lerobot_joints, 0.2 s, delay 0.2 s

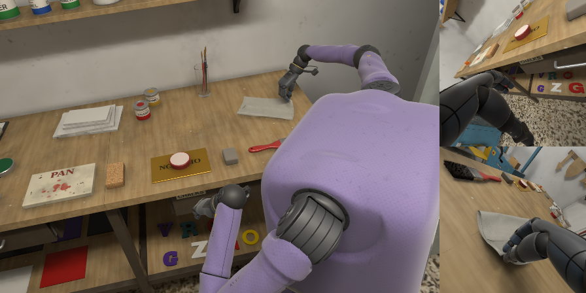R joints 88 72 -96 59 134 -68 -87, 489 -545 38, 1 0 -100, 49 87 0, 0, tips 16 31 108, 26 42 107, 7 42 107. L joints 33 37 -48 139 15 -103 60, 399 163 25, 0 0 -100, -100 0 0, 83, tips 17 11 104, 26 -92 107, 7 -92 107. Torso joints 317. Camera -59 661 881, 48 -60 -64, -82 -56 -9
{"right_j1.pos": 87.6, "right_j2.pos": 72.4, "right_j3.pos": -96.4, "right_j4.pos": 59.2, "right_j5.pos": 134.0, "right_j6.pos": -68.4, "right_j7.pos": -86.7, "right_grip.pos": 0, "right_thumb_x.pos": 16.4, "right_thumb_y.pos": 31.4, "right_thumb_z.pos": 107.6, "right_index_x.pos": 26.3, "right_index_y.pos": 41.7, "right_index_z.pos": 107.2, "right_middle_x.pos": 7.2, "right_middle_y.pos": 41.7, "right_middle_z.pos": 107.3, "left_j1.pos": 33.5, "left_j2.pos": 36.9, "left_j3.pos": -48.2, "left_j4.pos": 138.9, "left_j5.pos": 15.4, "left_j6.pos": -102.9, "left_j7.pos": 60.0, "left_grip.pos": 100, "left_thumb_x.pos": 16.8, "left_thumb_y.pos": 10.8, "left_thumb_z.pos": 104.2, "left_index_x.pos": 26.3, "left_index_y.pos": -91.8, "left_index_z.pos": 106.6, "left_middle_x.pos": 7.2, "left_middle_y.pos": -91.8, "left_middle_z.pos": 106.6, "t1.pos": 316.9}

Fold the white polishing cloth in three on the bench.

{"right_j1.pos": 89.0, "right_j2.pos": 72.3, "right_j3.pos": -95.9, "right_j4.pos": 61.8, "right_j5.pos": 132.3, "right_j6.pos": -68.3, "right_j7.pos": -83.8, "right_grip.pos": 0, "right_thumb_x.pos": 18.9, "right_thumb_y.pos": 59.3, "right_thumb_z.pos": 97.4, "right_index_x.pos": 26.3, "right_index_y.pos": 28.1, "right_index_z.pos": 99.2, "right_middle_x.pos": 7.2, "right_middle_y.pos": 33.0, "right_middle_z.pos": 103.1, "left_j1.pos": 33.4, "left_j2.pos": 37.0, "left_j3.pos": -48.2, "left_j4.pos": 138.8, "left_j5.pos": 15.4, "left_j6.pos": -102.8, "left_j7.pos": 60.0, "left_grip.pos": 100, "left_thumb_x.pos": 16.7, "left_thumb_y.pos": 10.8, "left_thumb_z.pos": 104.3, "left_index_x.pos": 26.3, "left_index_y.pos": -91.7, "left_index_z.pos": 106.6, "left_middle_x.pos": 7.2, "left_middle_y.pos": -91.7, "left_middle_z.pos": 106.6, "t1.pos": 316.9}
